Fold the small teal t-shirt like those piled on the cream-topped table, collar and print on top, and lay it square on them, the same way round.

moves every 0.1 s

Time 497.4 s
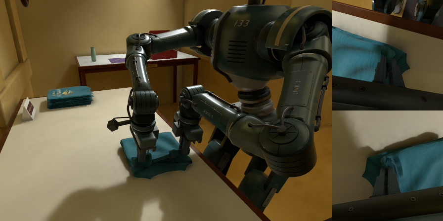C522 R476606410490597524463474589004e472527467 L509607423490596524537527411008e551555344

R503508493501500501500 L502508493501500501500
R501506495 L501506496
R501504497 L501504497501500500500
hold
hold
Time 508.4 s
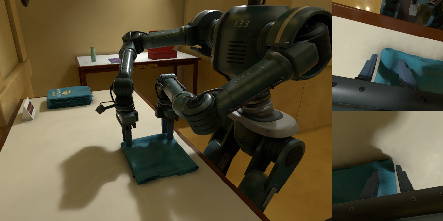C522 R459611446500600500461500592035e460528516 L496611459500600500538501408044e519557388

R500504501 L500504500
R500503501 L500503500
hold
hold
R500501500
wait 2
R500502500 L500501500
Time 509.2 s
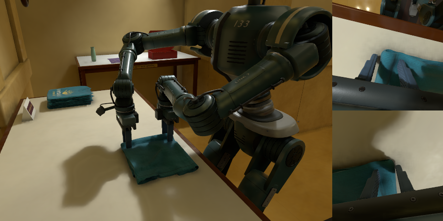C522 R459612446500600500461500592035e461528516 L496613459500600500538501408044e519558388

L500502500
R500502500
hold
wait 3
R500501500500500500497 L500501500500500500497
hold
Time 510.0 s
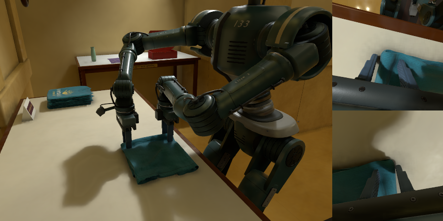C522 R459613446500600499461500592035e461529516 L496613459500600500538501408043e519558388

R500501500501500500497 L500500500500500500497
R500502501501500500497 L499500500500500500497
L499500500500500500497
R500501501500500500497 L500500501500500500497
L500500501500500500497
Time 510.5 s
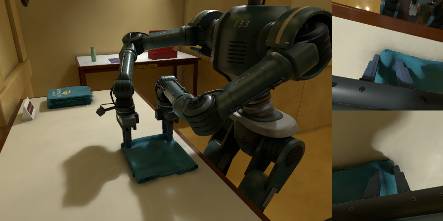C522 R459612446500600500461500592027e461529516 L496613459500600500538500408036e519558388

R499502501500500500497 L500501500501500500497
L500501500501500500497
R499501501501500500497 L500500500500500500497
L500500500500500500497
R500502501500500500497 L499501500500500500497
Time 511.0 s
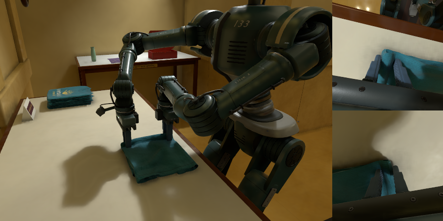C522 R459612446500600500461500592023e461529516 L496613459500600500538501408029e519558388

L499501500500500500497
R499501501501500500497 L500500501500500500497
L500500500500500500497
R499501501500500501497 L500500500500500500497
L500501500500500500497
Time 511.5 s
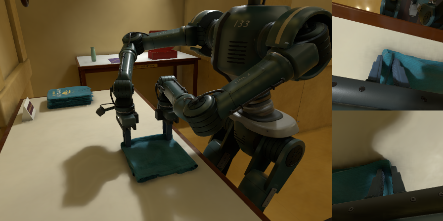C522 R459612446500600500461500592017e461529516 L496613459500600500538500408022e519558388

R500502501500500500497 L500501500500500500497
L500501500500500500497
R499501500501500500497 L500500500500500500497
hold
R500502501500500500497 L500500500500500500497
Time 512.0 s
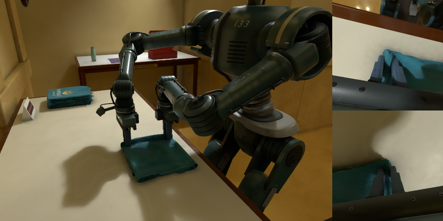C522 R459612446500600500461500592014e461529516 L496613459499600500538500408017e519558388

hold
R500501500500500500497 L500501500500500500497
hold
R499502500501500500497 L500501500500500500497
hold
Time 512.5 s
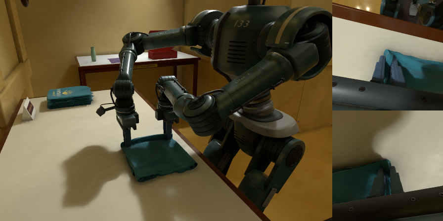C522 R459613446500600500461500592012e461529516 L496613459499600500538501408013e519558388

L499501500500500499497
hold
hold
L500500500500499500497
hold
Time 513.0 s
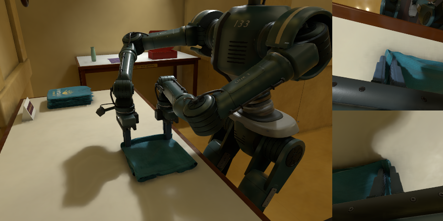C522 R459613446500600500461500592012e461529515 L496613459500600500539500408011e519558388

hold
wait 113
R500501501500500500494 L500501500500500500495
R500501501500500500494 L500501500500500500495
R499502500500501500495 L500501500500500500495
hold
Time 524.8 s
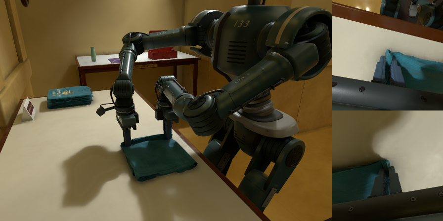C522 R459613446500600500461500592009e461529516 L496613459500600500539500408010e519558388

R500500499 L500499499
R500498499 L500497499
R500495498 L500494499
R500492498 L500492498e497493497
R501489497 L500489498
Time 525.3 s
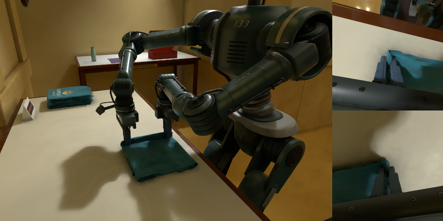C522 R459610446500600500462500592008e460528516 L496611459500600500539500408008e518557387

R501487496 L501487497
R501484495 L501485497
R501481495 L501482496
R502480494 L501480495
R502478493e499487497 L502478494
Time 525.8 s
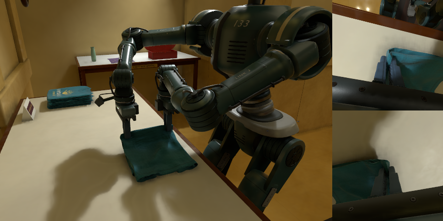C522 R460601443500600500462500592008e460524515 L496602457500600501539501408008e517553385

R502477491e498485494 L502477493
R502477490 L502477492e496490492
R503477489 L502477490e495482490
R502475488 L502476490e495476488
R503478488 L502478490e496480489
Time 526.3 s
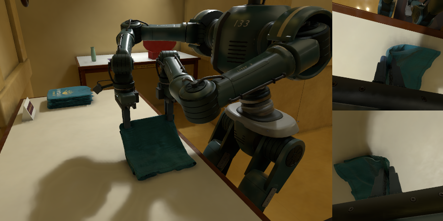C522 R461588438500600500462500592008e459516511 L497589452500600501539501408008e515545380

R502477487 L501477490e496478489
R502477488 L502477489e496475488
R501476488 L502477489e498478488
R501476489 L501477490e499478489
R501476490 L501476491e499474490
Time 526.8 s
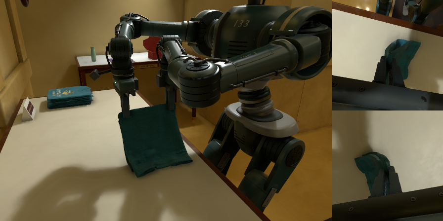C522 R462575431500600500461500592008e460510506 L498576446500600501539501408008e513533373

R500476491 L500476491e500476490
R500476491 L500477491e501477491
R499476491 L500477491e501473493
R498476491 L499476491e502477493
R499476492 L498476492e502483494
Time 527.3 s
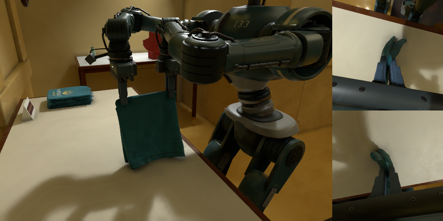C522 R462562427500600500461500592008e461504502 L498563441500600501539501408008e514519369

R498477492e502492493 L498477492e503479494
R498480493 L498480493499500500500e504475494
R498482493 L498482494e504480495
R498483495 L498484495
R499486496 L499486495
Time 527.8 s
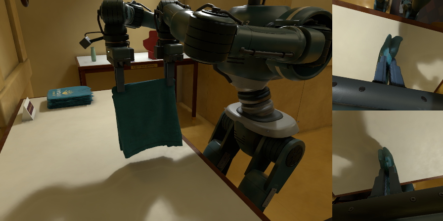C522 R461551423500600500461500592008e462500498 L497552438500600500539500408008e516509366

R498489496 L499489496
R498491497 L498491497
R499494498 L499494498
R500496499 L500496499e502491499
R500498499 Le502491499
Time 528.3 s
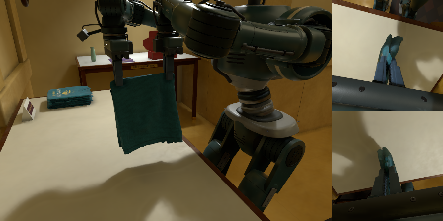C522 R461547422500600500461500592008e463498496 L497547436500600500539500408008e517506365

hold
L500500500
hold
hold
hold
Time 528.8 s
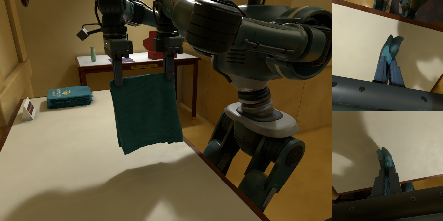C522 R461547422500600500461500592008e463498496 L497547436500600500539500408008e517505365

hold
hold
hold
hold
R499499500499501501500 L500499499500501500500
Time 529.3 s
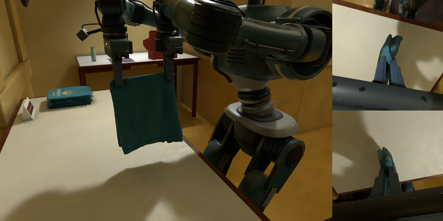C522 R461547422500600500461500592008e463498496 L497547436500600500539500408008e517505365

R499499500499502501500 L499499498500502500500
R498498501500503500500 L499499498500503500500
R497498501500503500500 L499498497500503500500
R497498501500504500500 L499497495500504500500
R496497501500506500500 L499497494500506500500
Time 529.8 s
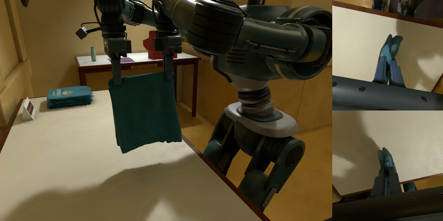C522 R460546422500600500466500594008e463497497 L496546435500600500533500406008e518505364

R495496502500507500500 L498497493499507500500
R495496502499507500500 L498496492499507500500e505492494
R495495502499509500500 L497495490499508500500e507486494
R494495502499510500500 L497495489499510499500e506491494
R494495503499511500500 L496495488499511499500e505496494
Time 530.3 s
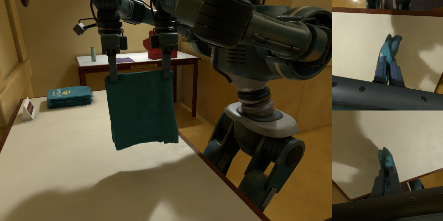C522 R457543423500600499481501598008e463496498 L495544430500600499519499402008e520501361

R493494503499512500500 L496494488499512500500
R493493504499513500500 L495494487499513500500e507493493
R494493504498514500500 L494493485498514500500e508489493
R494493505498514500500 L493493485498514500500e507491494
R494493505498514500500 L493493485498514500500e506495494
